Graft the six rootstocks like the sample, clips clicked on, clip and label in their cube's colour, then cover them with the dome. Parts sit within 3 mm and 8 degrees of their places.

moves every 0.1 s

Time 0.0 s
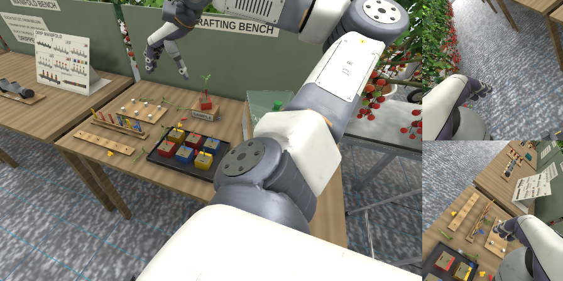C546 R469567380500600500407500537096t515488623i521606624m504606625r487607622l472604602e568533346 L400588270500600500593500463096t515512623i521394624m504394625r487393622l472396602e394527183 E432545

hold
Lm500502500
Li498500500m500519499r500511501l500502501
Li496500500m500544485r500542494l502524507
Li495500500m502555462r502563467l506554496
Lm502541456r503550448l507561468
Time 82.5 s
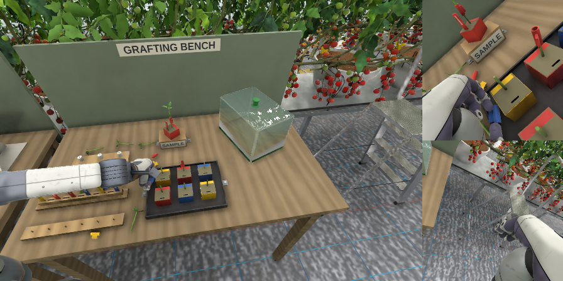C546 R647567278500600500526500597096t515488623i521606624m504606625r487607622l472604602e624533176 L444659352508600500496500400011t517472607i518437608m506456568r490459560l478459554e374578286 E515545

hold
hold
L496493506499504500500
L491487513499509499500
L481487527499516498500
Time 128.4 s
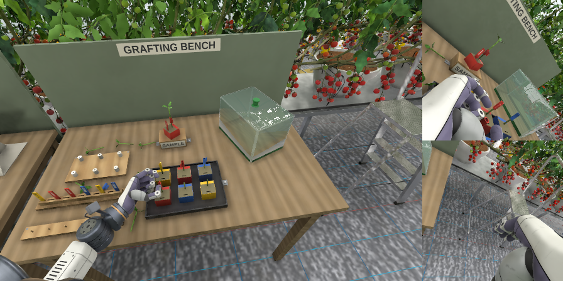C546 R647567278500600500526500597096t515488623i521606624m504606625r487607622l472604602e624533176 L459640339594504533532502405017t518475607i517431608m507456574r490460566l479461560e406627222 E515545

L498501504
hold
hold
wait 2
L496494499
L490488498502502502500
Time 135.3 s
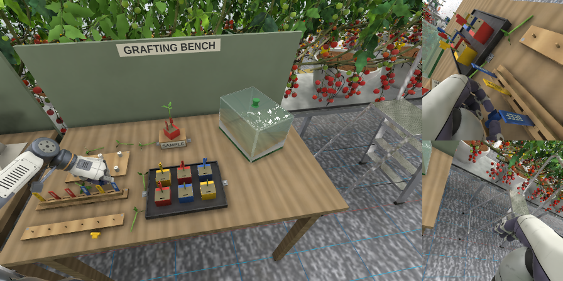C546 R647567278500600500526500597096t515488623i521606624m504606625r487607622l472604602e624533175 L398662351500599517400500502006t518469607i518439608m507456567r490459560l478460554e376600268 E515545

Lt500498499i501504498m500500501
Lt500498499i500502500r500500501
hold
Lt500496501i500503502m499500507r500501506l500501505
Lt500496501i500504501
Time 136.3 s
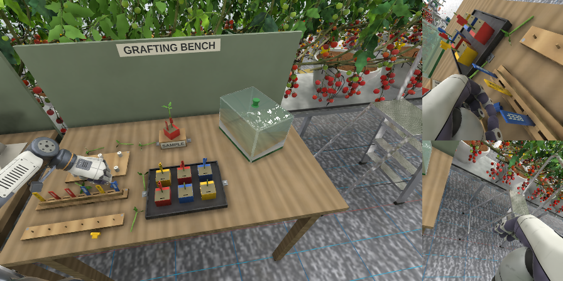C546 R647567278500600500526500597096t515488623i521606624m504606625r487607622l472604602e624533175 L398662351500599517400500502000t518461607i519449609m506457574r490460566l478461559e376600268 E515545

L501494501t500499499i500502499
Lt500498498i500503498m500500498r500499498l501500499
Lm500500497r500500497l501499498
L500500500t500498499r500500498l501500498
Lt500504501i499496500m500500499l500500499
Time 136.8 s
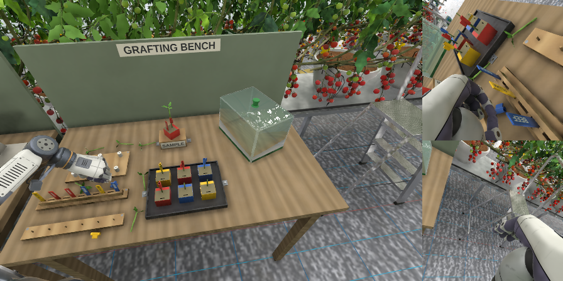C546 R647567278500600500526500597096t515488623i521606624m504606625r487607622l472604602e624533175 L398660352500599517400500501000t517460606i519449608m507457572r490460564l479460557e375599268 E515545

Lt500510502i498487500m500500502r500500502l500500501
Lt500513500i498484500l500500502
Lt500511500i499487500
Lt500506499i499494500m500500501
Ll500500501
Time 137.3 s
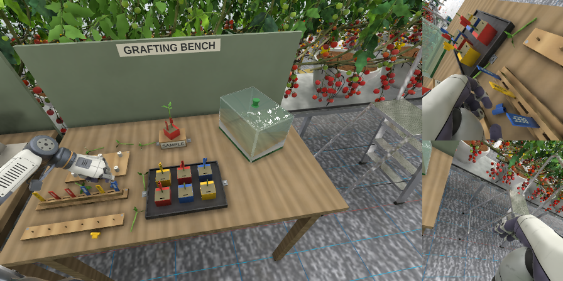C546 R647567278500600500526500597096t515488623i521606624m504606625r487607622l472604602e624533175 L399660352500599517400500501014t517474607i517432608m507457573r490460565l479461559e375599268 E515545

hold
L500498500
L500490500
L502481501500501500500
L507474503500505500500
L514479505500509500500
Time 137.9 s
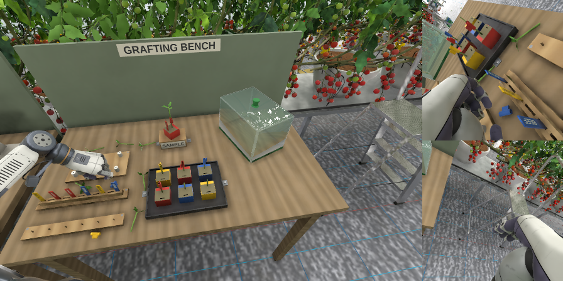C546 R647567278500600500526500597096t515488623i521606624m504606625r487607622l472604602e624533176 L400655352501599517400500503016t517475606i517432608m507457574r490460566l479461560e374597269 E515545

L517496507500511500500
L518513506500511500500
L512520504500508500500
L506517502500504500500
hold
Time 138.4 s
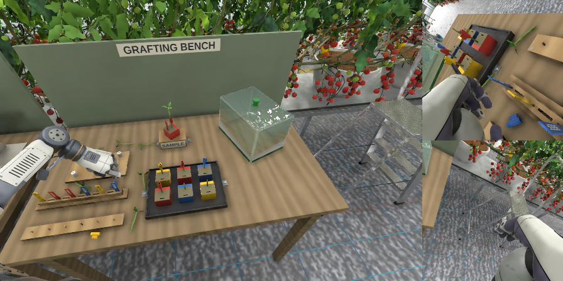C546 R647567278500600500526500597096t515488623i521606624m504606625r487607622l472604602e624533175 L406657354503598517402500517016t517475606i517432608m507457574r490460566l479461560e378600274 E515545

L501504500
hold
hold
L499507500500501500500
L498514499
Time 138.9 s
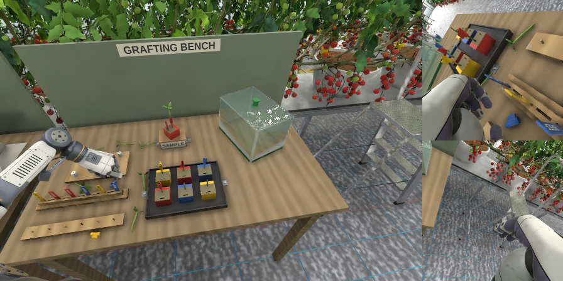C546 R647567278500600500526500597096t515488623i521606624m504606625r487607622l472604602e624533175 L406659355503598517402500518016t517475606i517432608m507457574r490460566l479461560e379601275 E515545

L499520499500501499500
L499521500
L500520500
L500517500
L500513500
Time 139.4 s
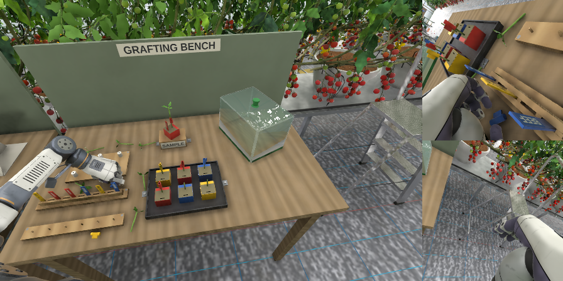C546 R647567278500600500526500597096t515488623i521606624m504606625r487607622l472604602e624533175 L406669354504598517402501519016t517475606i517432608m507457574r490460566l479461560e382605276 E515545

L500509500
hold
L500502500
hold
Li500499500
hold
Lt500495500i500504501
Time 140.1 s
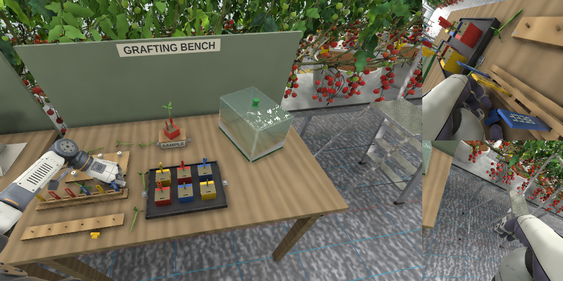C546 R647567278500600500526500597096t515488623i521606624m504606625r487607622l472604602e624533175 L406671354504598517402501519016t517475606i517432607m507457574r490460566l479461560e383606276 E515545

hold
hold
Lt500498500i500505500
Li501505500
Lt500503500i501505500
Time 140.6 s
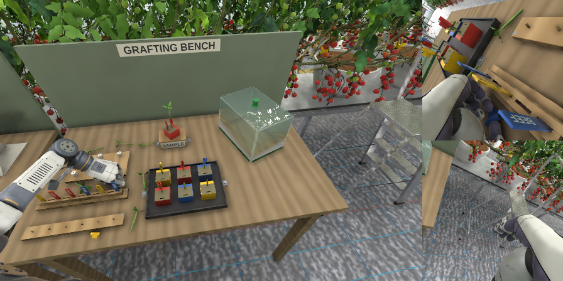C546 R647567278500600500526500597096t515488623i521606624m504606625r487607622l472604602e624533176 L406671354504598517402501519007t517469607i518438608m507457574r490460566l479461560e383606276 E515545

Lt500502500i500501500
Lt500498498i500501499m500500499l500500499
Lt500496498i500502498m500500497r500500497l500500497
Lt501496499i501503499l501500497
L500500500m500500497r500500497
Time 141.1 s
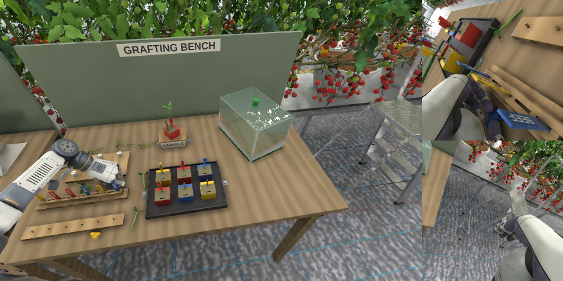C546 R647567278500600500526500597096t515488623i521606624m504606625r487607622l472604602e624533175 L406671354504598517402501519007t518469606i518439607m507457572r490460563l479461557e383606276 E515545

L500499500m500500497r500500497l501499498
L500499500m500500497l500500498
L500497500t499498499i500504498m500500497r500500497l500500498
L500495500m500500497l500500498
L500492500t499498499i500506498m500500497r499499498l500499498
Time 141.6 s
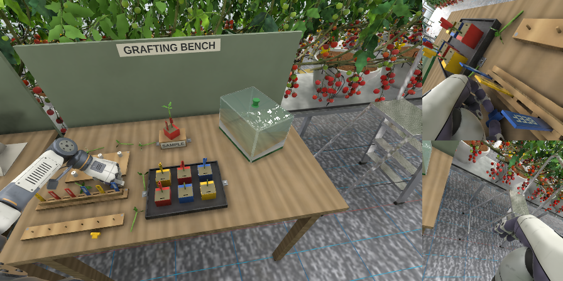C546 R647567278500600500526500597096t515488623i521606624m504606625r487607622l472604602e624533175 L406669354504598517402501519006t518468606i518439607m507456566r491460559l479460554e382605276 E515545

L500489500i501505498m500499498
L500485501t500499500i501504499m500499500r499498500
L500485501m500500501l500500501
L500486500m500500502r500499501
L500490500t499499499r500500501
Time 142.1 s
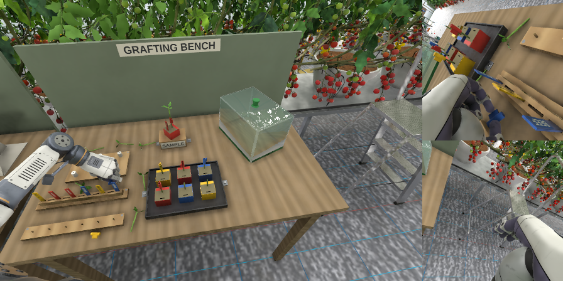C546 R647567278500600500526500597096t515488623i521606624m504606625r487607622l472604602e624533175 L406663354504598517402500519006t518469607i519440608m507456567r490458559l478459554e380603275 E515545

hold
L500499500
hold
hold
L504490503498497497500
L510480508496493494500
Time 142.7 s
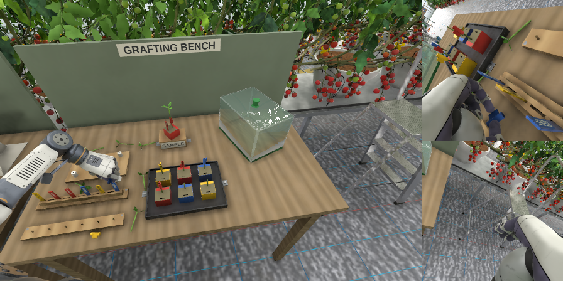C546 R647567278500600500526500597096t515488623i521606624m504606625r487607622l472604602e624533175 L406662354504598517402501519006t518469607i519440608m507456567r490458560l478459554e380602276 E515545

L521474518492486488500
L532475527488481484500
L542477534486477480500
L547478538486475479500e525513525
L548481538486475478500e525513521
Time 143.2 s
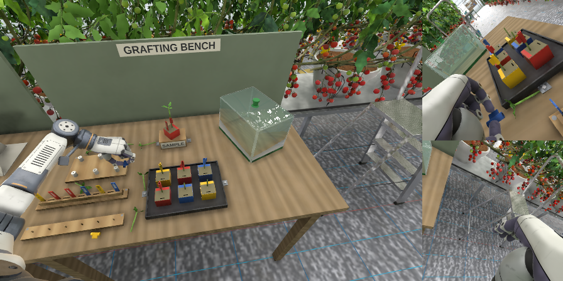C546 R647567278500600500526500597096t515488623i521606624m504606625r487607622l472604602e624533175 L420651365525597504404525489006t518469607i519440608m507456567r490458560l478459554e388606285 E515545

L546482536486476479500
L541486532487478481500t500498498m500500501
L535489527488480483500i500504498
L525492520491483486500t500497498m500500499r500500499
L517495513494488490500t500498499l501500499
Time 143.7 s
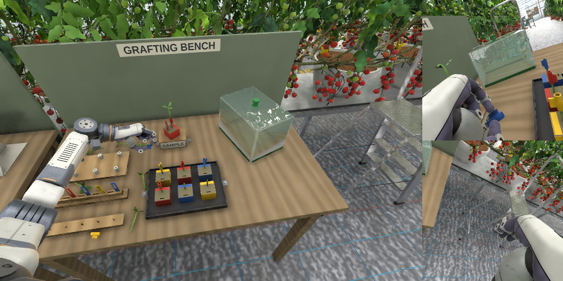C546 R647567278500600500526500597096t515488623i521606624m504606625r487607622l472604602e624533175 L441643380554584498427545449006t518469607i518440608m507456568r490458560l478459554e398612291 E515545

L508498506497493494500i501503498
Lt500499499l501500500
L500500500t499499499m500500501r500500501
Ll500500501
hold
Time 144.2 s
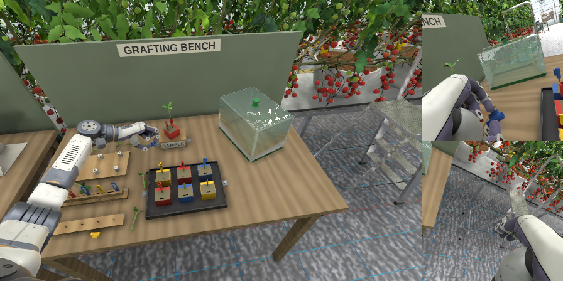C546 R647567278500600500526500597096t515488623i521606624m504606625r487607622l472604602e624533175 L445642383560580500435548441006t518469607i519440608m507456567r490459559l479460554e400614291 E515545

B501498503
B503493510
B506486521
B509478533
B512471544
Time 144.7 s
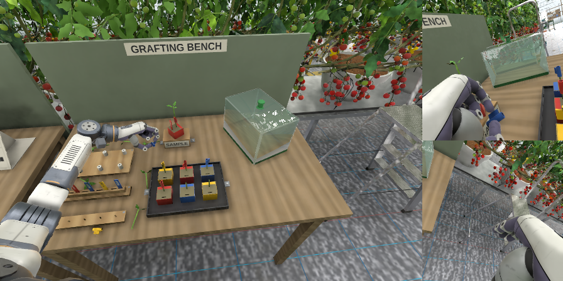C545 R647567278500600500526500597096t515488623i521606624m504606625r487607622l472604602e627533178 L445642383560580500435548441006t517469607i519440608m507456567r490459560l478459554e401614290 E515545

B514463553
B515455562
B515449569
B514445574
B511440579
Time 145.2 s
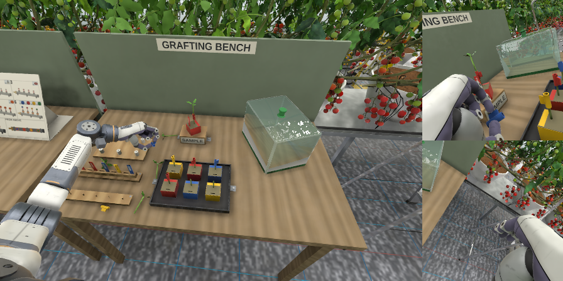C546 R647567278500600500526500597096t515488623i521606624m504606625r487607622l472604602e624533176 L444642383560580500435548441006t517469607i519440608m507456567r490459560l478459554e400614291 E515545

B508437582
B505437581
B501438579
B497440577
B493444574
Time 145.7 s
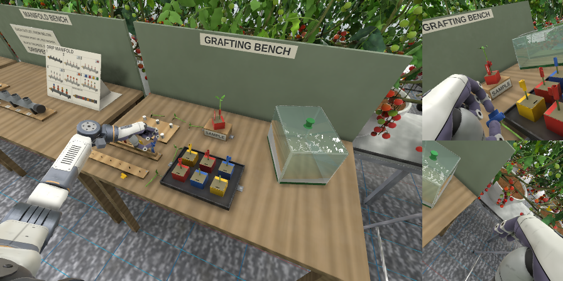C546 R646567278500600500525500597096t515488623i521606624m504606625r487607622l472604602e624533176 L444642383560580500435548441006t517469607i519440608m507456567r490459560l478459554e399614291 E515545

B491449569
B491456561
B490464551
B490471542
B492478532
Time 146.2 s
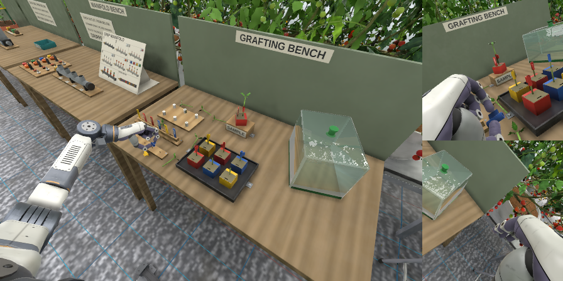C546 R646568278500600500525500597096t515488623i521606624m504606625r487607622l472604602e624533176 L444642383560580500435548441006t517469607i519440608m507456567r490459560l478459554e399614291 E515545

B495486520
B498494509
hold
hold
hold
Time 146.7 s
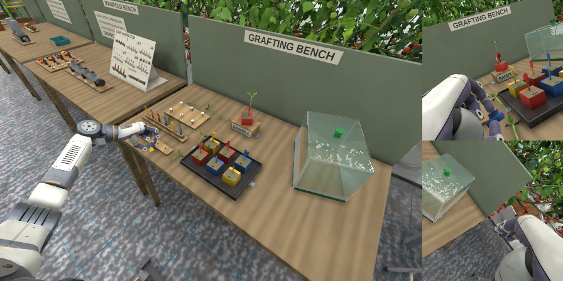C546 R647567278500600500525500597096t515488623i521606624m504606625r487607622l472604602e624533175 L444642383560580500435548441006t517469607i519440608m507456567r490459560l478459554e400614290 E515545

hold
hold
hold
hold
hold
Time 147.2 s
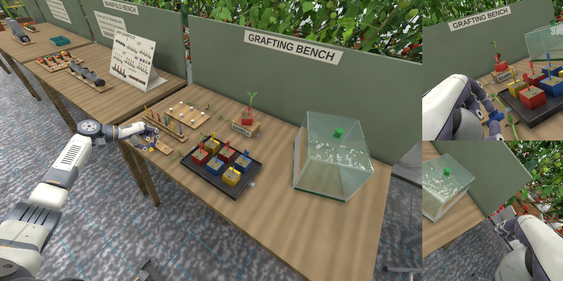C546 R646567278500600500526500597096t515488623i521606624m504606625r487607622l472604602e624533175 L444642383560580500435548441006t517469607i519440608m507456567r490459560l478459554e399614291 E515545

hold
hold
L506491499497498497500
L514484498493496493500
L530482496486492487500
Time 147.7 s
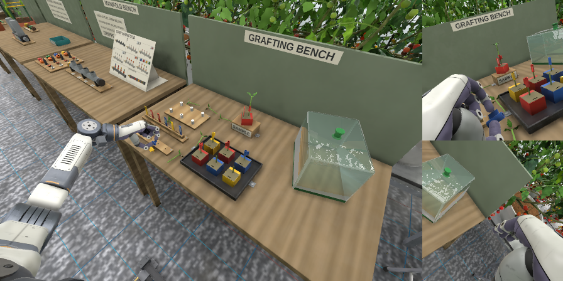C546 R647567278500600500526500597096t515488623i521606624m504606625r487607622l472604602e624533175 L447639383563578498438548438006t517469607i519440608m507456567r490459560l478459554e399614290 E515545

L545486494481488482500
L557491492477486479500
L562494491477486478500
L566498490477486477500e521523483
L565501489477486478500t500498498
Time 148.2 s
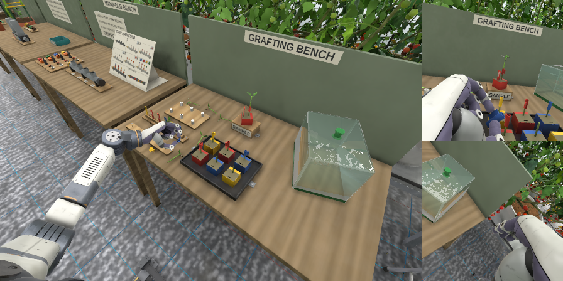C546 R647567278500600500526500597096t515488623i521606624m504606625r487607622l472604602e624533175 L473633379585551491468537413006t517469607i519440608m507456567r490459560l478459554e407624283 E515545

L565504489477486478500i500504498
L562506489477486478500t500497498m500500499r500500499l501500499
L555511490479487479500
L544516491481488482500t500499499i501503499
L529520494487492488500
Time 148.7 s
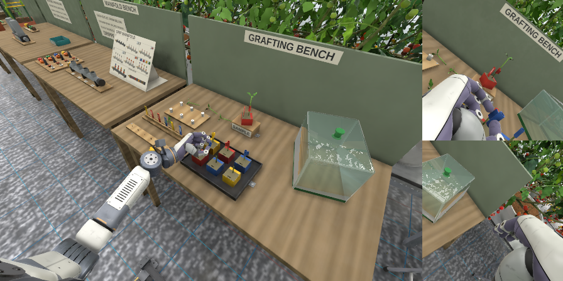C546 R646567278500600500526500597096t515488623i521606624m504606625r487607622l472604602e624533175 L502636374599516499497508400006t518468607i518440608m507456567r490459559l479460553e420633276 E515545

L516520497492495493500m500500501r500500501l500500501
L505514500
L501506500
hold
hold
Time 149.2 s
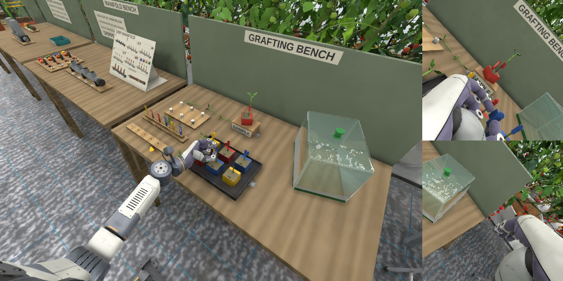C546 R647567278500600500526500597096t515488623i521606624m504606625r487607622l472604602e624533175 L506641373599510502502501400006t518468607i519440608m507456567r490459560l478460554e426636273 E515545

hold
L502505500505501497500
L503510500509501494500
L504511499508500494500
L502508500
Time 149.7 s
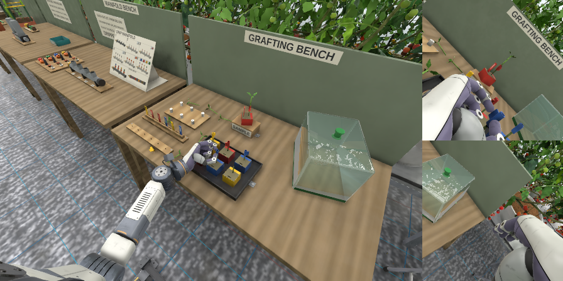C546 R647567278500600500526500597096t515488623i521606624m504606625r487607622l472604602e624533176 L507644373600504503502510401006t518468607i519440608m507456567r490459560l478460554e434638270 E515545

L501506501501500501500
L499506501500500504500
L499506500500500508500
L499507501499501510500t499499499i500504498
L499505501499500507500t499498499i500505498
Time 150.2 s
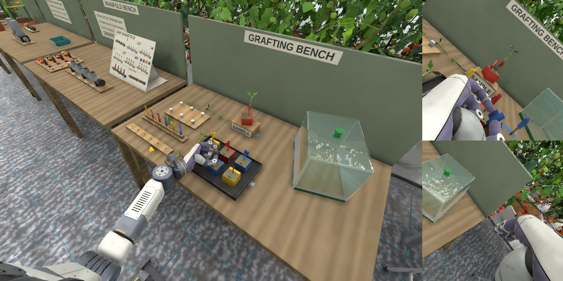C545 R647567278500600500526500597096t515488623i521606624m504606625r487607622l472604602e624533176 L507646373599515502501510401006t518468606i518440608m507456567r490459560l479460554e432638271 E515545

Lt499497499m500500499r500500499l500500499
Lm500500498r500499498
Li501505497l500499498
hold
Lt499498499i500503499l501500500
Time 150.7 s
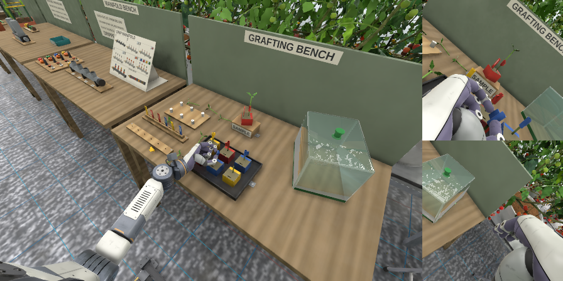C545 R647567278500600500526500597096t515488623i521606624m504606625r487607622l472604602e624533176 L507646373599515503501510401006t518468607i518440608m507456565r490458558l478459553e431637272 E515545

Lt500500499i500500501m500500501r500501501l500501501
Lt500502500i500498500
Lt500505501i500495499
Lt499508502i499491500m500500502r500500502l500500502
Lt499505500i499493500m500499504r500501504
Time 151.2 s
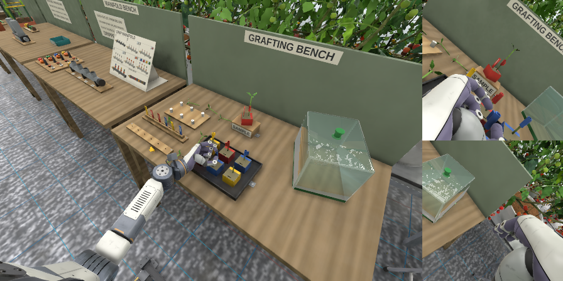C545 R647567278500600500526500597096t515488623i521606624m504606625r487607622l472604602e624533176 L507647373599516503501510401016t518475608i517433608m507456567r490459560l479460554e431637272 E515545

Lt499502499m499499505r500501504l500501503
Lm499500504r500501504l500501503
L500499501m499500505l500501504
L500495501500501500500m500500505r500500502l500500505
L500490501t500499500m500500505l500500505
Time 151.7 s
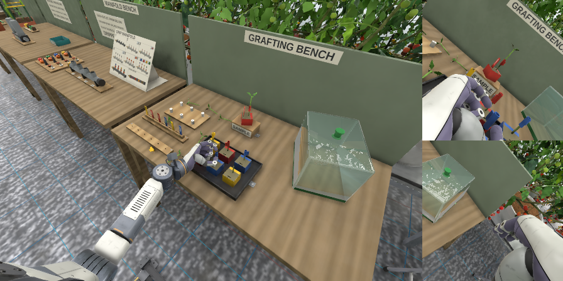C546 R647567278500600500526500597096t515488623i521606624m504606625r487607622l472604602e624533176 L507646373599516503501510401017t517475607i517431608m506456574r490460565l479461559e430637272 E515545

L499486501m500501504
L499486501l500500499
hold
Lm500500498
Lm500500497
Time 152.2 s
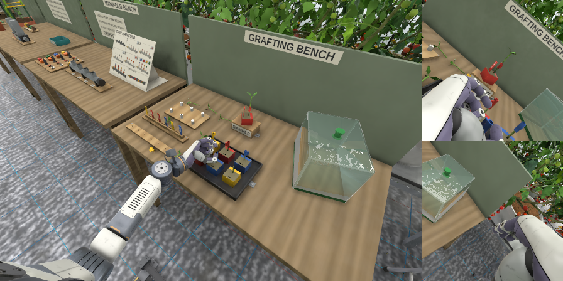C546 R647567278500600500526500597096t515488623i521606624m504606625r487607622l472604602e624533175 L507642373599516502501510401016t517475607i517431608m506457577r490460566l479461560e427636273 E515545

Lm500500497
L501499499
L501497493e493499496
L502496486e488500491
L501498482
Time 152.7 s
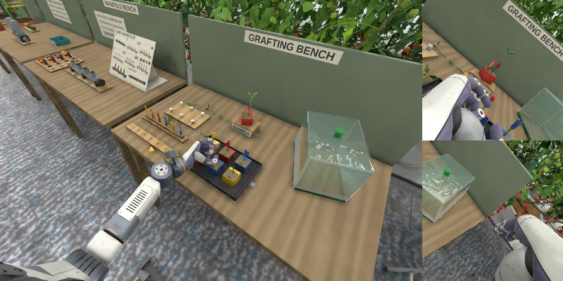C546 R647567278500600500526500597096t515488623i521606624m504606625r487607622l472604602e624533175 L507641371599516502501510401016t518474607i517431608m506457575r490460566l479461560e425636271 E515545

L502502483
L501505489
L501507495
L500507500
L500506501
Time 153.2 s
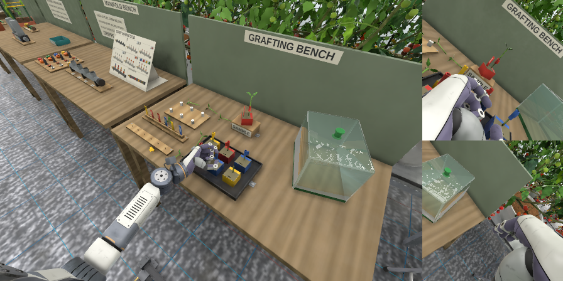C546 R647567278500600500526500597096t515488623i521606624m504606625r487607622l472604602e624533175 L508643366599516502501510401016t518474607i517431608m506457575r490460566l479461560e425637267 E515545

L500506500i500501500
L500507499
L500508500
L500509500
hold
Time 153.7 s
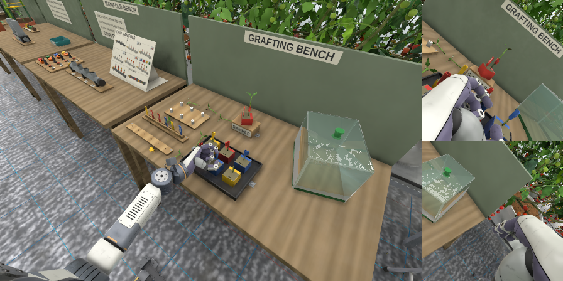C545 R647567278500600500526500597096t515488623i521606624m504606625r487607622l472604602e624533176 L508644367599515502501512401015t517474607i518432608m506457575r490460566l479461560e426638268 E515545

L499507500i498500500
L499500500
L499493501
L498491508i498500500
L498492516
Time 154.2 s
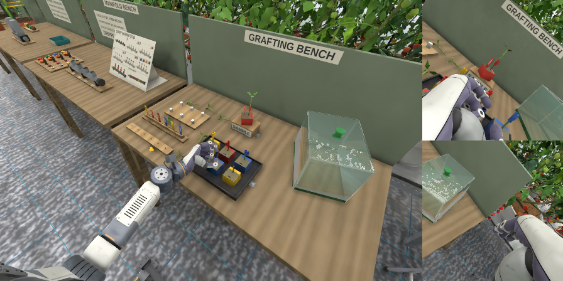C546 R647567278500600500526500597096t515488623i521606624m504606625r487607622l472604602e624533175 L508641368599516502501510401015t517474607i517432608m506457575r490460566l479461560e424637268 E515545

L498498519i499500500
L499503516i500499500
L500503509i500499500
Li500500499
Li500501500
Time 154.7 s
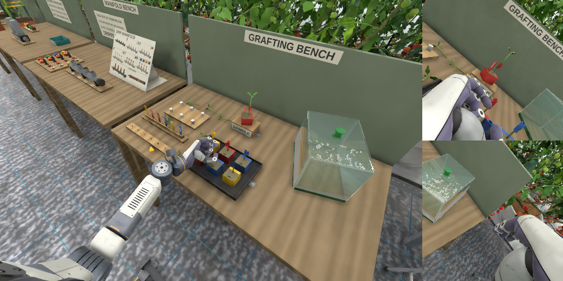C546 R647567278500600500526500597096t515488623i521606624m504606625r487607622l472604602e624533175 L507642373599516502500510401016t517474607i517431607m506457575r490460566l479461560e427636273 E515545

L500500500
hold
L500499496
L501497489
L501497483
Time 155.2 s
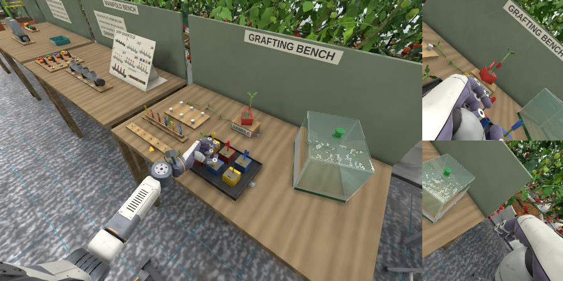C546 R647567278500600500526500597096t515488623i521606624m504606625r487607622l472604602e624533175 L507641371599516502501510401016t517475607i517431608m506457575r490460566l479461560e426636272 E515545

L502500482
L501503486
L501508492
L500509498
L500509500
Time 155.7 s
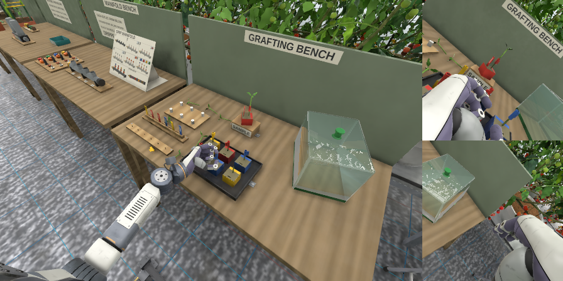C546 R647567278500600500526500597096t515488623i521606624m504606625r487607622l472604602e624533176 L508643366599516502501511401015t517475607i517432608m506457575r490460566l479461560e425637267 E515545

L500508500
L500511500
L500513500i499499500
L499514501
L499515500
